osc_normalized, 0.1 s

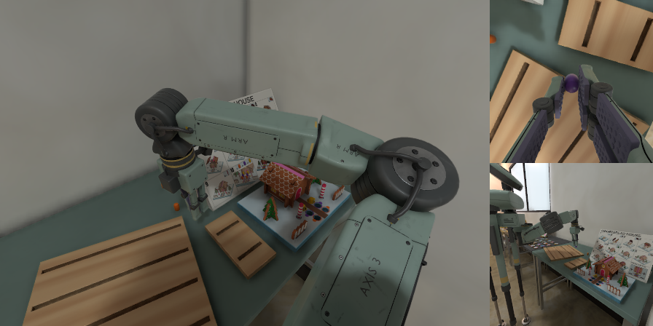R 636 8 147, 9 -9 -99, -74 -68 -1, 15. Base. Camera 242 -20 539, 80 -19 -57, -23 -97 0

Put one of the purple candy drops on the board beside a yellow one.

[-0.043, -0.142, 0.018, -0.002, 0.003, -0.013, 0.84, 0.000, 0.000, 0.000]
